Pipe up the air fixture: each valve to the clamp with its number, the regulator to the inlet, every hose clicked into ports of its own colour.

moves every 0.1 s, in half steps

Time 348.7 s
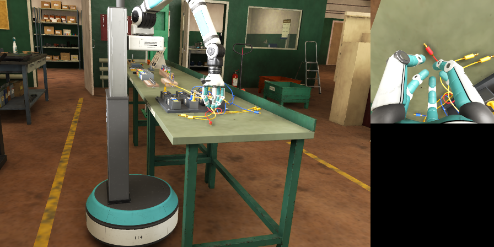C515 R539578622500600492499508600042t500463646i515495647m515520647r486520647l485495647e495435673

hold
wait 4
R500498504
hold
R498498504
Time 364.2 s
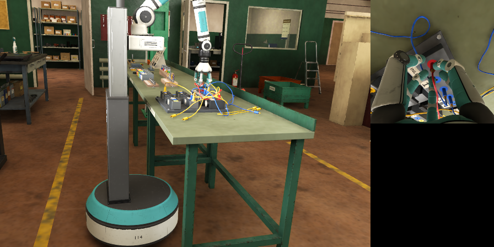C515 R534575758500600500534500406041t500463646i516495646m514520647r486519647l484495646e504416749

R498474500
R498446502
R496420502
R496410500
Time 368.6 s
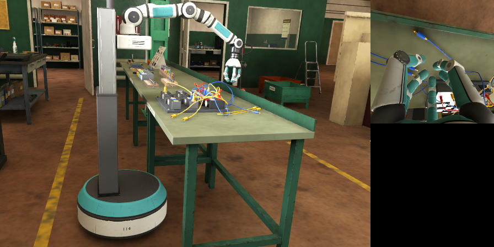C515 R585571796492599486451483415041t500463646i515495646m514520647r486519647l484495646e503460777

hold
hold
hold
hold
Rt500484500
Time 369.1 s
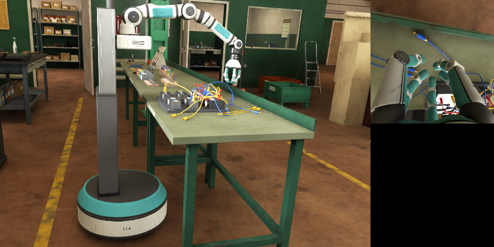C515 R585571796492599486451484415041t500463646i515495646m514520647r486519647l484495646e504461777

Rt500462500
Rt500464500
Rt500474499
hold
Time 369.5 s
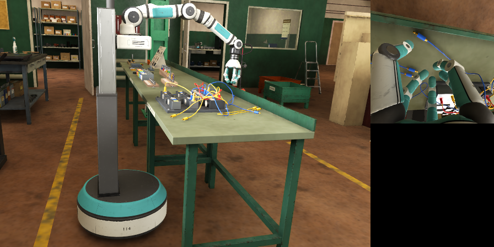C515 R585571796493599486451484414066t500426647i515495646m514520647r486519647l484495646e504461777

hold
Rt500499500
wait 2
R504518484502492500500
R509542473502484500500
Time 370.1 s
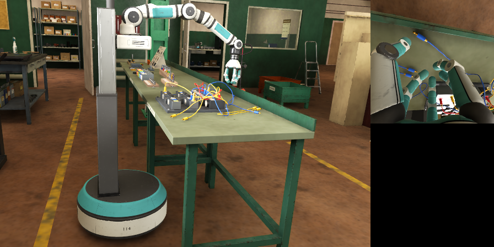C515 R586573795493599486453485413068t500422646i515495646m514520647r486519647l484495646e504462776

R514566463500480500500
R516576464500480500500
R509570475500488500500
R501550488
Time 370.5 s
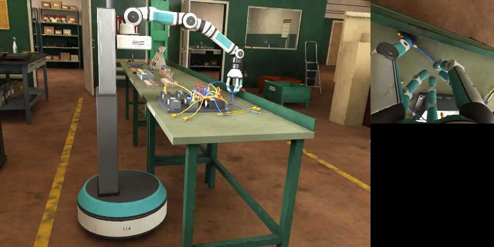C515 R589588788494599486464484408068t500422646i515495646m514520647r486519647l484495646e506477773

R498530498
R498520498
R496510498t500498500
Rt500495500
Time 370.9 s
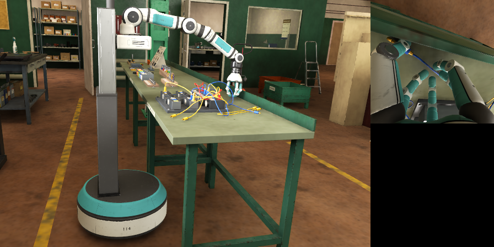C515 R589594788494599485464484408068t500422646i515495646m514520647r486519647l484495646e506483773

Rt500499500
Rt500502500
hold
R498498498
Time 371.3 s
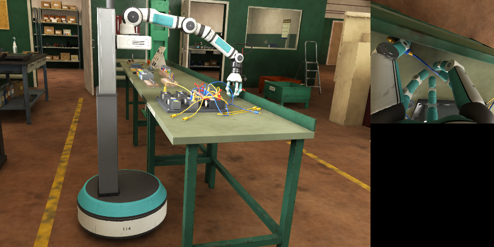C515 R589594788494599485464484408068t500422647i515495646m514520647r486519647l484495646e505483773

hold
R492498497
R478498496
R464496494
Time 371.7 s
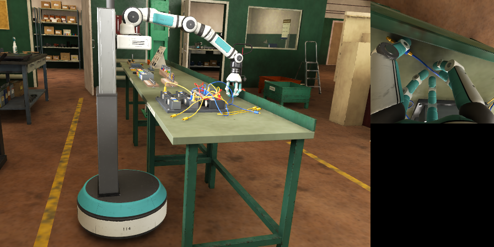C515 R587594788494599485464484408068t500422647i515495646m514520647r486519647l484495646e506480773

R455496491
R455494491
R465484492
R478472496
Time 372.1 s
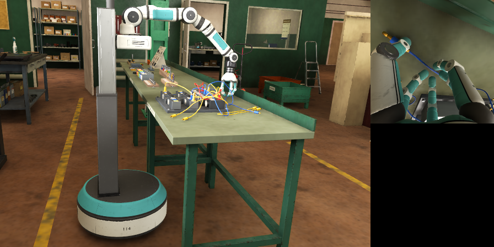C515 R578592787494599485464484408068t500422647i515495646m514520647r486519647l484495646e505466774

R490462497
R496456498
R498454498
R498454498
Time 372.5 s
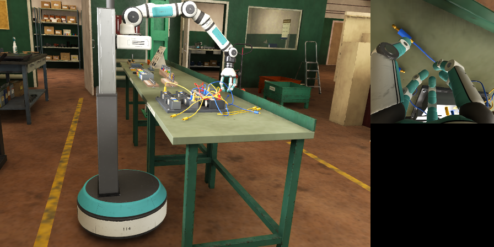C515 R577585786494599485464484408068t500422647i515495646m514520647r486519647l484495646e504458774

R498454498
R498454498
R498458498
R498468498
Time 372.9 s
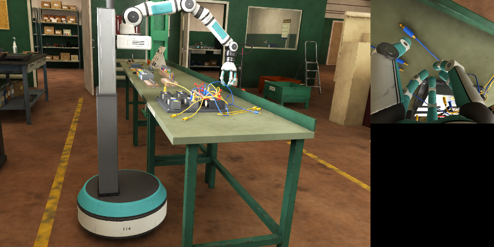C515 R577576786494599485464484408068t500422647i515495646m514520647r486519647l484495646e502451773

R498482498
hold
hold
hold
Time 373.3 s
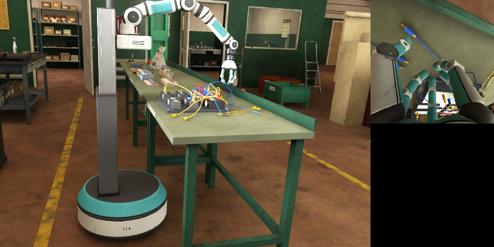C515 R577572786494599485464484408068t500422647i515495646m514520647r486519647l484495646e502449773

Rt500519500
Rt500540500
Rt500538500
hold
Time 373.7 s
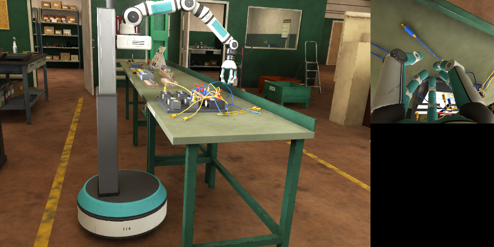C515 R577572786494599485464484408044t500459647i515495646m514520647r486519647l484495646e502449773

hold
hold
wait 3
R502504514506494497500
R505512531515490494500
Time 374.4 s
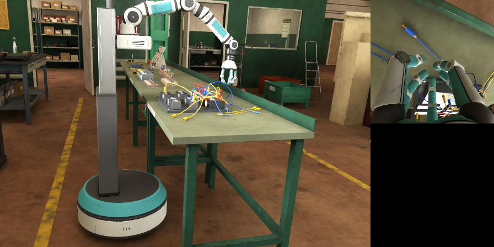C515 R578573788495599487465486407041t500463647i515495646m514520647r486519647l484495646e502449773

R507518543523484493500
R510520549529478491500
R509518541525482493500
R505512529517490496500
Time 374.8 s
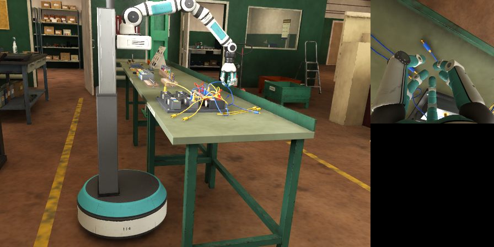C515 R580577797501600503477503403041t500463647i515495646m514520647r486519647l484495646e502451773

R500506514
hold
hold
hold
hold
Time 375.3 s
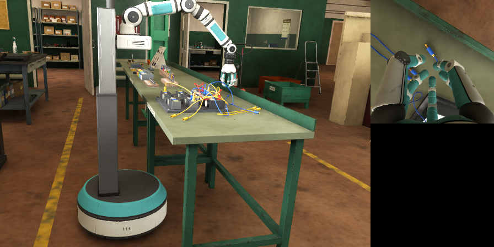C515 R580578801502600508479508402041t500463647i515495646m514520647r486519647l484495646e502452773

R504518502
R507542509500502500500
R507562511
R507564511500502500500
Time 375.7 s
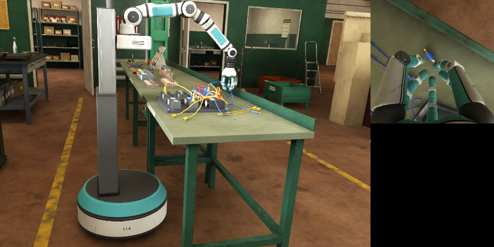C515 R582587802501600507478508403041t500463647i515495646m514520647r486519647l484495646e504460775

R503550506
R500530502
R498518500
R498516498
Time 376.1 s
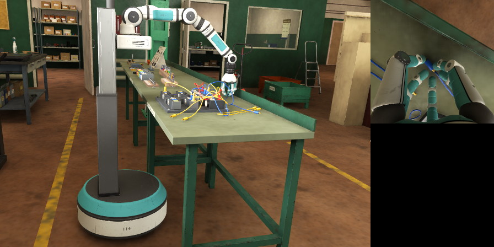C515 R582595804501600507478507403041t500463647i515495646m514520647r486519647l484495646e505469776

R500508498
hold
R498500498t500500499
Rm501500500
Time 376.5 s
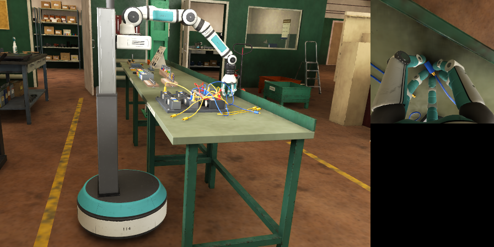C515 R583596804501600508478508403040t500464647i515495646m514520647r486519647l484495646e505470776

Rt500501499m501501500r500501500
Ri497501500l503501500
Rm502501501
Ri497501500r499502501l503501500
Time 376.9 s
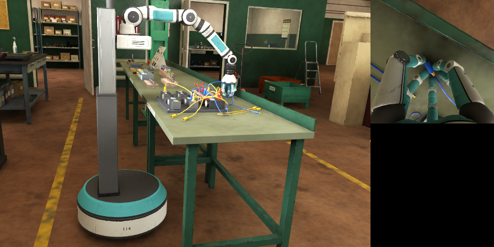C515 R583597804501600507478508403040t500464646i515495647m514520646r486519646l485495647e505470776

Rt500501501i496502499m502501501l504501499
Ri495502498r498502501l505502498
Rt500501502m502502502l505502498
Rt500500501i495501498r498502501l505501498
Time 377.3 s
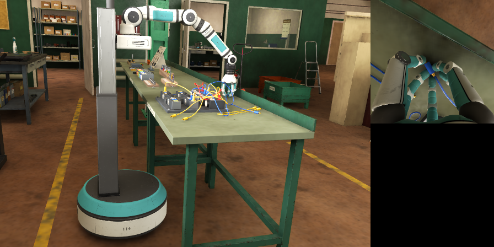C515 R583596804502600507478508403040t500465647i513497647m515520647r485520647l487497647e505470776

hold
Rt500497499m500500499r501499500
Rt500496498r502498499
Rt500495499r503497499
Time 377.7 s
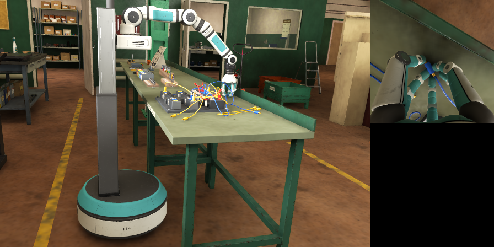C515 R583596804501600507478507403041t500463646i513497647m515520646r485520647l487497647e505470776

Rt500497499r503497499
Rt500500501
Rt500502501m500501501r500500501
R498496498m500501502r498502501
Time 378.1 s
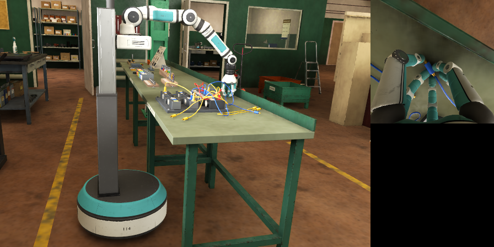C515 R583597804501600507478507403040t500461646i513497647m514519646r488517646l487497647e505470776

R498482498496502500500t500504501m500501503
R498466498492502501500t500505500
R498460500490500503500t500501500m499500500
R498464500492500503500
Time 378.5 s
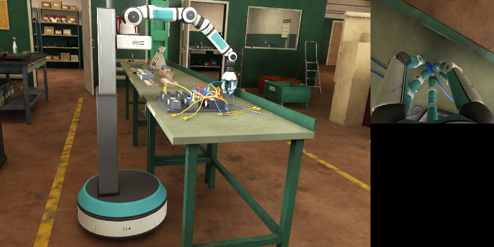C515 R583591804501600502477502403040t500465647i513497647m514521649r486519647l487497647e504467777

R498478498496500502500m500499498
hold
hold
hold
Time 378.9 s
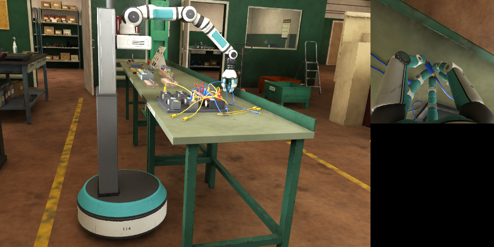C515 R583589804500600500477500403040t500464647i513497647m514520647r486519647l487497647e504466777

Rt500511503m495493500r505493500
hold
Rt500511503m495493500r505493500
Rt500512501m495493499r505493499
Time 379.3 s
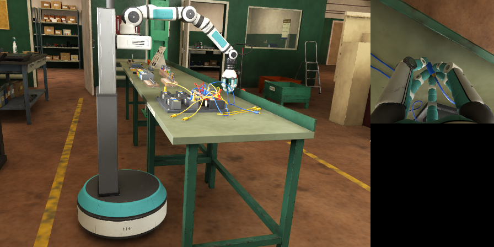C515 R583589804500600500477500403024t500472651i513498647m510513647r491513647l487498647e504466777

Rt500512500i495499498m495493499r505493499
Rt500514499
Rt500521494m495493499r505493499
hold
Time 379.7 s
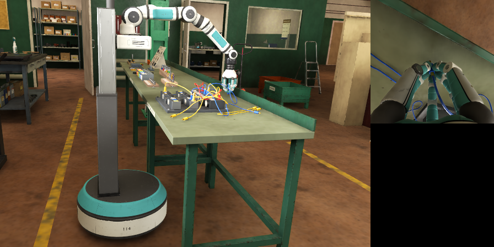C515 R583589804500600500477500403010t500485651i513496647m507510648r493510648l487497647e504466777

Rt500507494r503495498
Rt500499497m495492496r505492495
Rt500494498m494489493r505490494
Rt500500495r506490493
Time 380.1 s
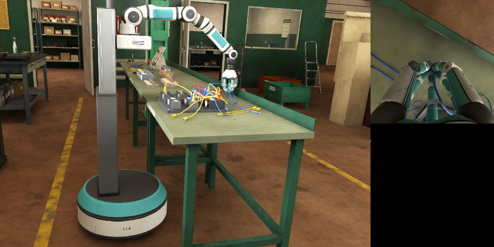C515 R583589804500600500477500403009t500482649i512494647m506507648r494507648l487495647e504466777

Rt500509491i496503498r506490493
Rt500517489m494493494r507492493l505504498
Rt500509500m499500500r502500500
Rt500511501m498500499r503500499
